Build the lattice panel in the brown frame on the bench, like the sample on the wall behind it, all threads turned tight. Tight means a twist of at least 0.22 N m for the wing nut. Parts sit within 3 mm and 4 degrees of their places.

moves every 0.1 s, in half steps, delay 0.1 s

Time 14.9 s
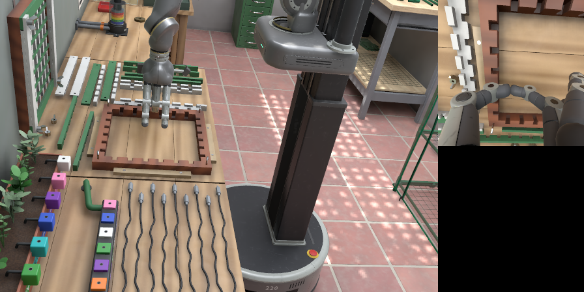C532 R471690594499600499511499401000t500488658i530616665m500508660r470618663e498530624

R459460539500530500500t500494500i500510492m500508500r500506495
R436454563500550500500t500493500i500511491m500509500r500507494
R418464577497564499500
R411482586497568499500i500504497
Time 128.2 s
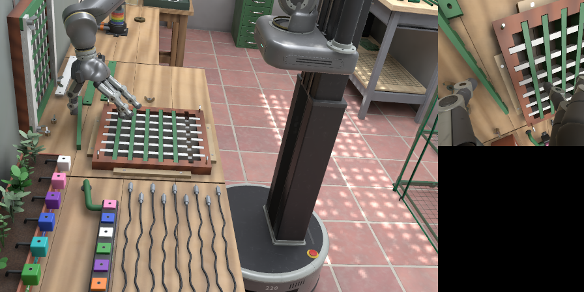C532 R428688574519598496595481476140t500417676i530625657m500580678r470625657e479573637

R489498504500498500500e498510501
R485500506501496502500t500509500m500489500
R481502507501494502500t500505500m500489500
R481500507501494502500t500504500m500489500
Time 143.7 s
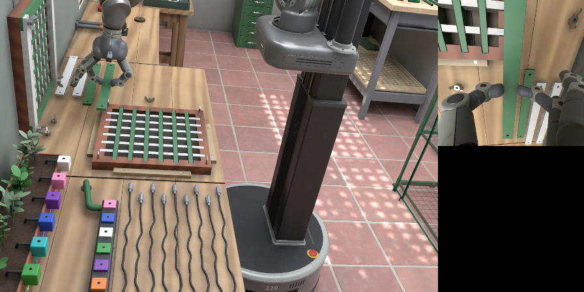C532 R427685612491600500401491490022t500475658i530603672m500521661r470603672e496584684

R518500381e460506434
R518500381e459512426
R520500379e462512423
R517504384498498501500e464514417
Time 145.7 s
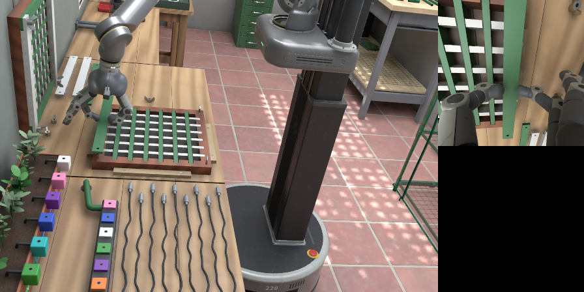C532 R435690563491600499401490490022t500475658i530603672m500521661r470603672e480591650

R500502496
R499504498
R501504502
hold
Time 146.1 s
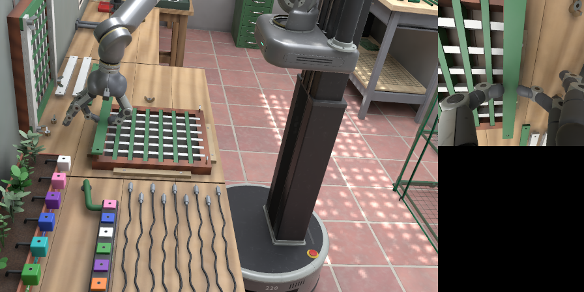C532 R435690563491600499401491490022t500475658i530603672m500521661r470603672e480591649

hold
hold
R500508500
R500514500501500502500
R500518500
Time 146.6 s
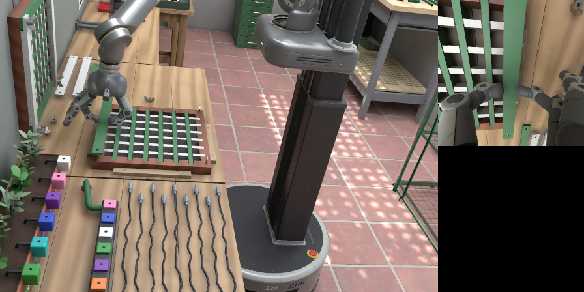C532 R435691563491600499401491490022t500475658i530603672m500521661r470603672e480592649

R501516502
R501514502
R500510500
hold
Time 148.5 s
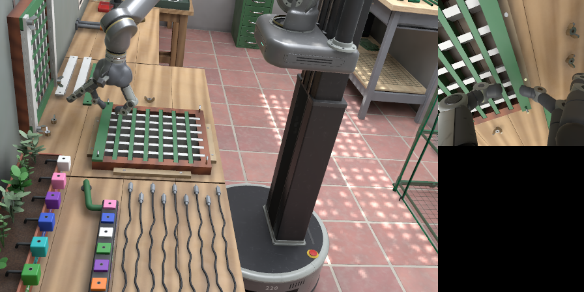C532 R438686578492600503406491534030t500472658i530622660m500525660r470621660e484590662

R519502587499576496500i500502498e537514567
R518500590499576498500r500501499e539518568
R516500590499576498500e542516565
R510502588497576497500e545520562
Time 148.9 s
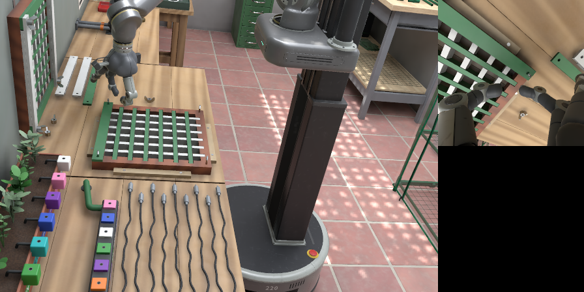C532 R442686598496600505443494582030t500472658i530624657m500525660r470624657e492593678

R497498587497576499500e545516556
R473502585499576498500e533524536
R446502581497576499500e521524520
R426500580498576501500e513522510
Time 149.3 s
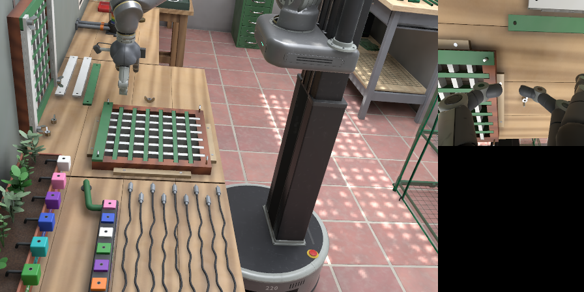C532 R440686618500600504499496600030t500472658i530624657m500525660r470624657e502598690

R420500580498576501500e501524497
R417498579499576503500
R414500578499576503500
R414502578500576504500
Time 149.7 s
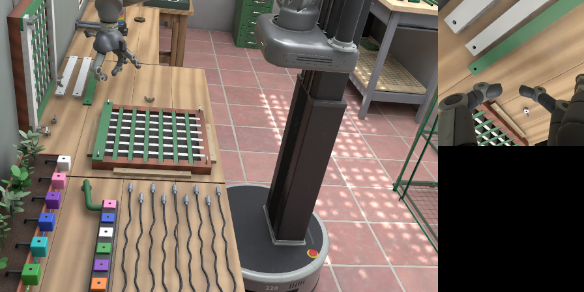C532 R423686636501600501556499583030t500472658i530624657m500525660r470624657e503603691

R416504577500574504500e481520473
R420520576500572504500e475528463
R424536570501568504500e470528451
R443538552501550504500e475522456
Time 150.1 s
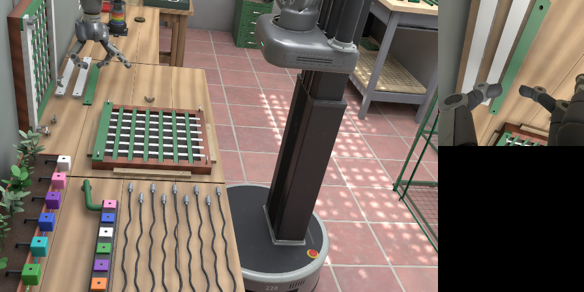C532 R405688653500600499592500538030t500472658i530624657m500525660r470624657e498607684

R463530531502530506500e481520469
R482516515504514505500
hold
hold
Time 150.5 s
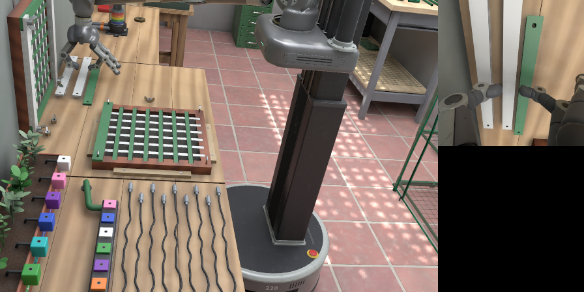C532 R396695662499600499599501511030t500472658i530624657m500525660r470624657e493611676

hold
R497506499
R497512499
R499520498e499518496
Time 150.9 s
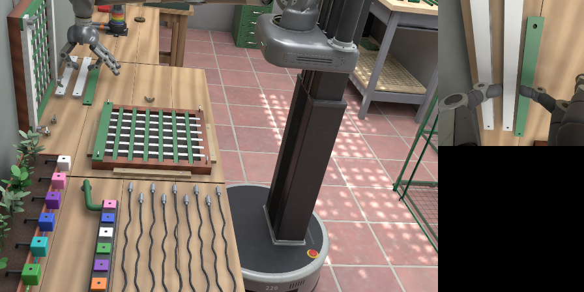C532 R396696662498600500599502512030t500472658i530624657m500525660r470624657e493611676

R499526498
R499522498
R499512498
R500508500
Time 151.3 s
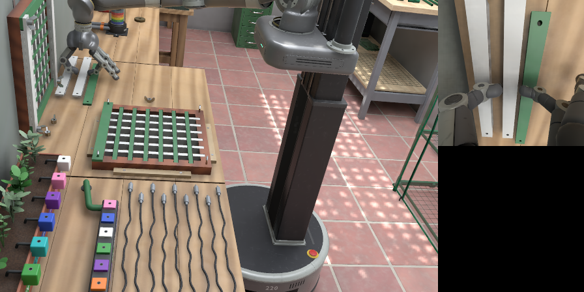C532 R395700661498600500599502512030t500472658i530624657m500525660r470624657e493615674

hold
hold
Rt500504500m500496500
Rt500505500m500495500
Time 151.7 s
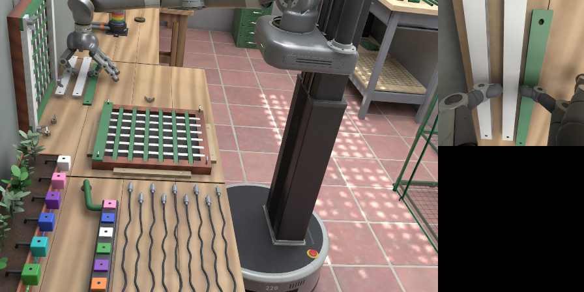C532 R395701661498600500599502512030t500472658i530624657m500525660r470624657e493615674

Rt500505500
Rt500504500m500495500
Rt500499499i500500501m500498499r500500501
Rt500501499i500494505m500495498r500496504
R502500499t500501498i500493506r500493506
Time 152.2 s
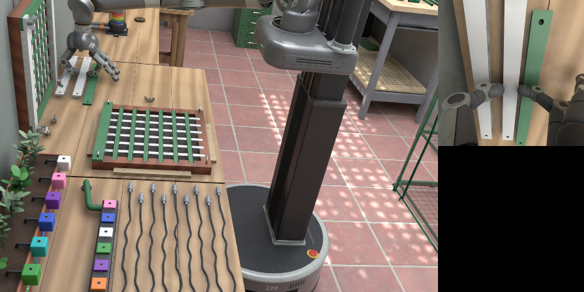C532 R395701661498600500599502512023t500475658i530625657m500522661r470625657e493615674

R500492500t500503499i500490508m500495498r500493506
R500486500i500495504r500492506
R500488500t500504499r500492506
Ri500500499r500492506
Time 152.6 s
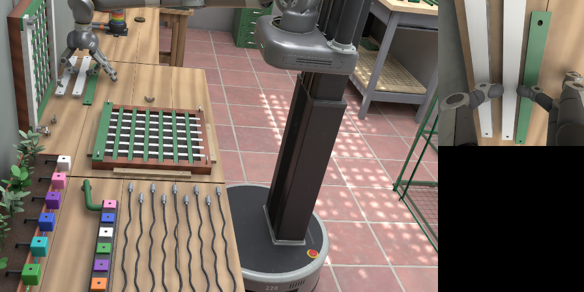C532 R395700661498600500599502512022t500475658i530612668m500520660r470617663e493614675

Rr500492505
Ri500499500r500493504
R504498499
R515486501r500494503
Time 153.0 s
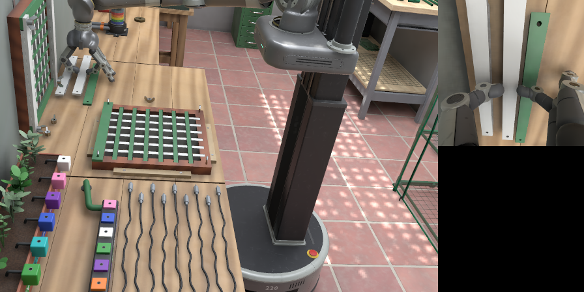C532 R395699662498600500599502512022t500475658i530607671m500521660r470607670e493614675

R532474505499500498500
R561478509
R585490510499502498500e565506580
R596502510e572516575
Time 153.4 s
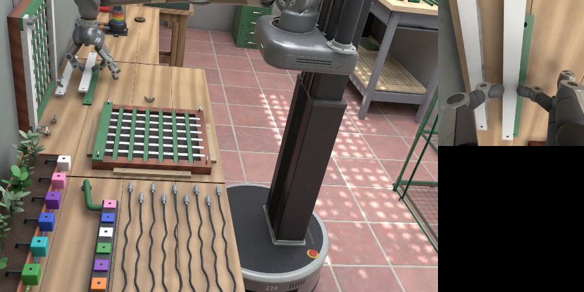C532 R403696662498600500599502512022t500475658i530605672m500521660r470602673e499612684

R592512510500500496500e566514560
R571516505
R542512503
R520508503r500498501
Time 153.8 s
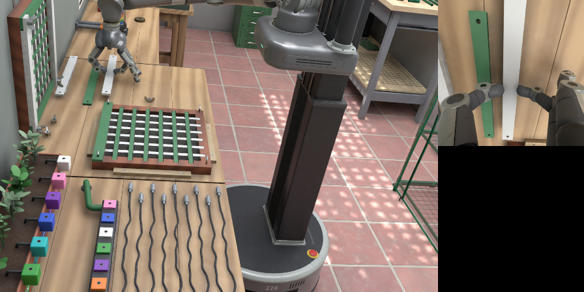C532 R422697664499600501599501511022t500475658i530605672m500521660r470601673e514615698

hold
hold
R499498498499500498500
hold
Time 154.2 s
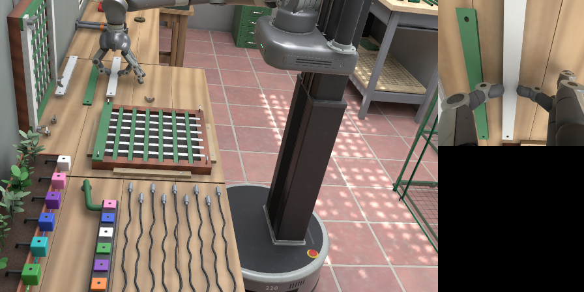C532 R424698665500600501599500511022t500475658i530605672m500521660r470600674e516616700

R500500500
R500506500
R500512500500502500500
R500512500
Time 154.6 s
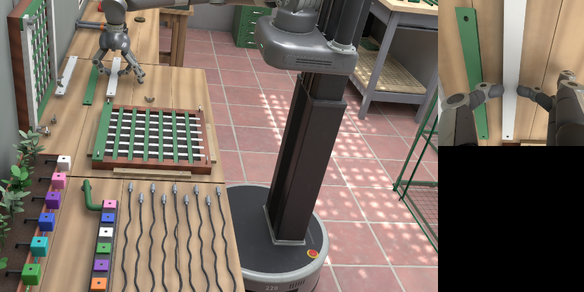C532 R424699664501600500599499511022t500475658i530605672m500521660r470600674e515616699

R500510500t500503499i500505497m500496499
R500506500t500501500i500502499m500499500
Rt500499500i500500501m500501500
Rt500497500i500498501m500502500
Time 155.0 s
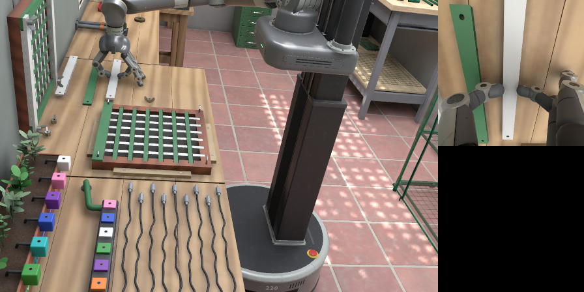C532 R424701664501600500599499510022t500475658i530607671m500521660r470600674e515617699

Rt500496500m500504500
hold
Ri500503498m500503500r500503498
hold
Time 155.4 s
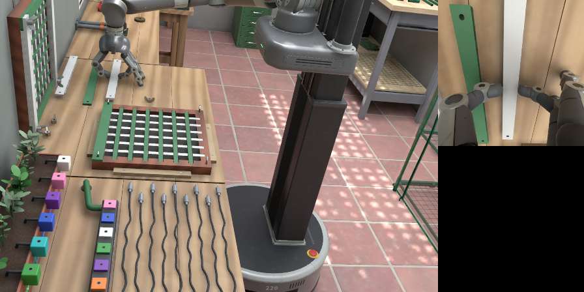C532 R424701664501600500599499510028t500472658i530605672m500524660r470600674e515617699

Ri500504498r500504498
R500492500i500510493r500511494
R500484500t500501500i500513490r500517490
R500474500t500501500r500516489
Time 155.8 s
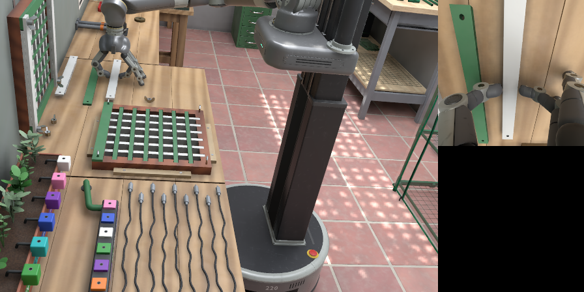C532 R424700664501600500599499510031t500471658i530610669m500525660r470605671e515617699

R500470500i500509492r500512491
R500480500i500506495r500507494
hold
Ri500503498
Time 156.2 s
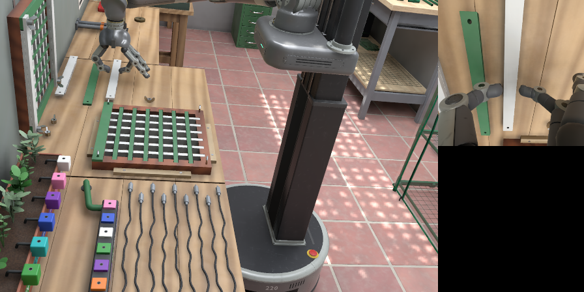C532 R424695664501600500599499510030t500472658i530622659m500525660r470623659e515613700

Rr500503497
R497498497
R485498489e486506486
R466500479499498498500e467504470
